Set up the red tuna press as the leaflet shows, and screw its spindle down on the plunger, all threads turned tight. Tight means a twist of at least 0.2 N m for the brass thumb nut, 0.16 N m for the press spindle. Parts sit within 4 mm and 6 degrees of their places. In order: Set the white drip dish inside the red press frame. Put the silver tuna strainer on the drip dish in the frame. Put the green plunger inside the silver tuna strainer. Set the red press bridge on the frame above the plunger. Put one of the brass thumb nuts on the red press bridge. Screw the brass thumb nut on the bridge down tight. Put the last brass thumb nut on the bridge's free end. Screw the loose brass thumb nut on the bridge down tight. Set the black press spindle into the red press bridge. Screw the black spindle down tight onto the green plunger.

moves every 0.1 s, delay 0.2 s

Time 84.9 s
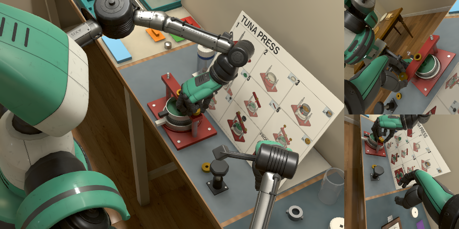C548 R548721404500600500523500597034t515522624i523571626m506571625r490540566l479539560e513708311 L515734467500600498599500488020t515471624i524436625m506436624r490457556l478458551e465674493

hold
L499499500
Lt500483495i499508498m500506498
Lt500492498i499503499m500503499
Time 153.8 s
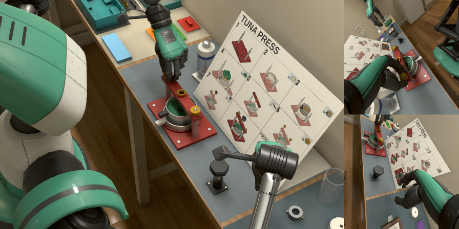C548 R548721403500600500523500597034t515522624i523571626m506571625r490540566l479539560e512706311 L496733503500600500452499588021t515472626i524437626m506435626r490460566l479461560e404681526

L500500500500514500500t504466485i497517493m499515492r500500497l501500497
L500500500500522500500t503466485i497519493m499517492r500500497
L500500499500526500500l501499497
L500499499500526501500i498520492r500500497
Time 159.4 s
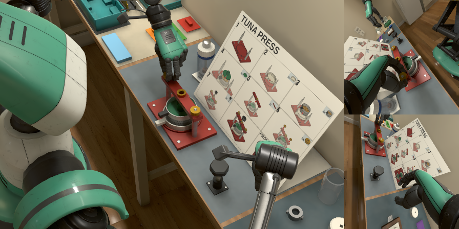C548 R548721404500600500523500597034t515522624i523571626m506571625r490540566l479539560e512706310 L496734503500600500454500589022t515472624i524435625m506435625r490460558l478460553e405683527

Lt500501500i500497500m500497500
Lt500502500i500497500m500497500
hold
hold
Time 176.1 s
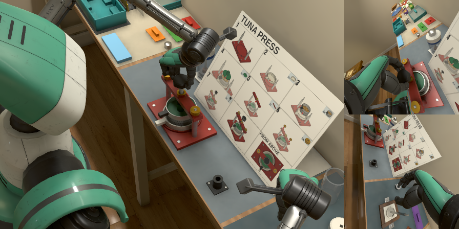C548 R558721385500600500523500597034t515522624i523571626m506571625r490540566l479539560e504699300 L506724485501600500560500420038t516480624i524427625m506426625r490457556l478458551e448647495

L500499500
L500499501
Lt501468490i498516496
hold
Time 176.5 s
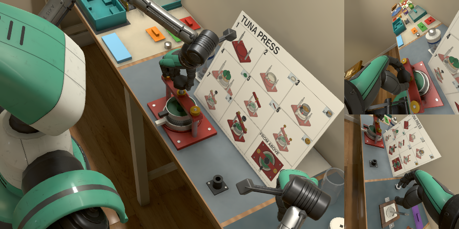C548 R558721385500600500523500597034t515522624i523571626m506571625r490540566l479539560e504699300 L506724485501600500560500420038t516480624i524427625m506426625r490457556l478458551e448646494

hold
hold
L499500500500509500500
L499500500500522500500
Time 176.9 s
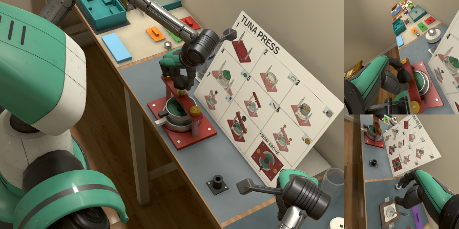C548 R558721385500600500523500597034t515522624i523571626m506571625r490540566l479539560e504699300 L506724485501600500560500420038t515480624i524427625m506426625r490457556l478458551e448646494

L499500501500538500500
L499500501500550501500
L499500500501557501500e465507531
L499500501500559500500
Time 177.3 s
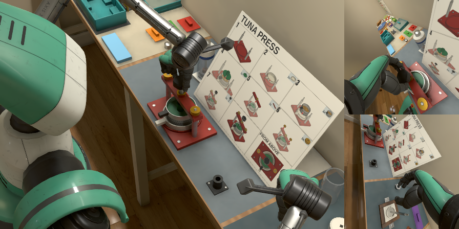C548 R558721384500600500523500597034t515522624i523571626m506571625r490540566l479539560e504699300 L506724485500600500513500401038t515480624i524427625m506426625r490457556l478458551e440645499

L499500500500559500500e453527542
L499500500500559499500
L499500501500559499500
L499500501500558500500e452532523
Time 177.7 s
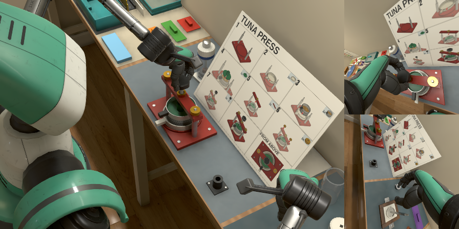C548 R558720385500600500523500597034t515522624i523571626m506571625r490540566l479539560e504699300 L506724485499600500433499426038t515480624i524427625m506426625r490457556l478458551e421655515

L499500501500554500500
L500500501500549499500
L500499501500547499500
L500499501499546499500e496525507
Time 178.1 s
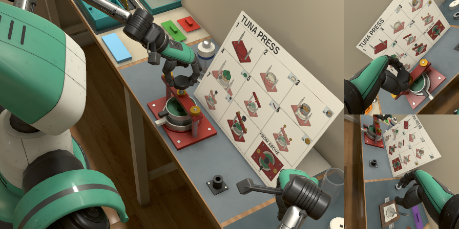C548 R558721385500600500523500597034t515522624i523571626m506571625r490540566l479539560e504699300 L506724485499600501400499496038t515480624i524427625m506426625r490457556l478458551e406667523

L501499501499545500500e507527507
L501499501500547500500e518527506
L501499501500551500500
L501499501499555500500
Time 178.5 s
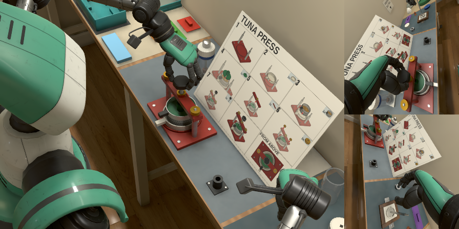C548 R558720385500600500523500597034t515522624i523571626m506571625r490540566l479539560e504699300 L505725485499600501420499560038t515480624i524427625m506426625r490457556l478458551e408678526

L501499501499557500500
L501499501500558500500e551501489
L501499500500559501500
L501500500500559501500e552497480
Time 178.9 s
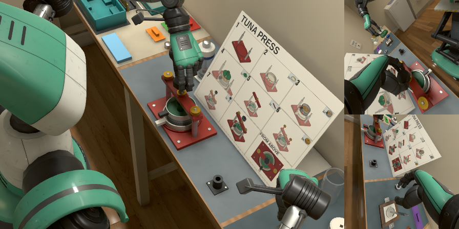C548 R558720385500600500523500597034t515522624i523571626m506571625r490540566l479539560e504699300 L505725485500600501489499599038t515480624i524427625m506426625r490457556l478458551e425681524

L501500500500559501500e549493476
L501499500501559501500
L501500499501559500500e536486474
Re500502500 L500500499501559500500e527466471
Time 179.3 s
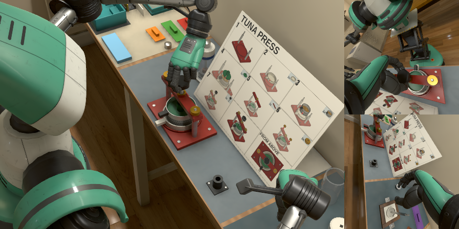C548 R558720385500600500523500597034t515522624i523571626m506571625r490540566l479539560e504699300 L506725485500600500569500572038t515480624i524427625m506426625r490457556l478458551e445679514

L500500499501558501500e518455469
L500500500501542501500e511469478
L500499500501519501500
hold
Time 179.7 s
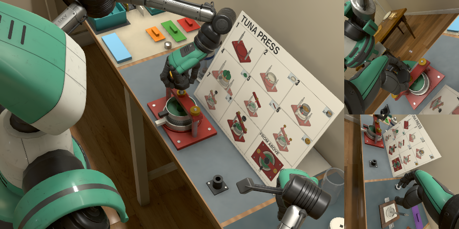C548 R558721385500600500523500597034t515522624i523571626m506571625r490540566l479539560e504700300 L506725485500600500600500504038t515480624i524427625m506426625r490457556l478458551e453666504

hold
L500500500500499500500t502471492i498514497m499513496
L500500499500498500500t501487498i499506499m500506499
L500500500500497500500t501500500i500499500m501500500
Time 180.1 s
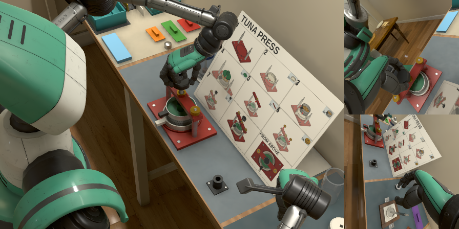C548 R558721385500600500523500597034t515522624i523571626m506571625r490540566l479539560e504700300 L506725485500600500600500500038t515480624i524427625m506426625r490457556l478458551e453665503

L500500500500492499500t500501500m500499500
L500500500500473499500t500501500i500498500m500499500e494501506
L500500500500453500500t500502500i500498500m500498500
L500499500499443500500t501503500i500497500m500497500e479502518
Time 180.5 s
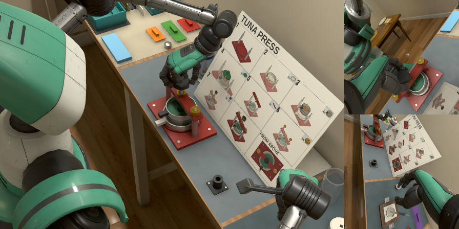C548 R558721385500600500523500597034t515522624i523571626m506571625r490540566l479539560e504700300 L506725485500600500598500519043t515482624i524425625m506424625r490457556l478458551e452666504

L499500500499441500500t501505500i500495500m500495500r500502503l501502502
L499499500499441500500i500497500m500497500l500501502e462511529
L499499500499441499500t500502500m500499500r500502507l500502505
L499499501499441499500m500501500r500500504
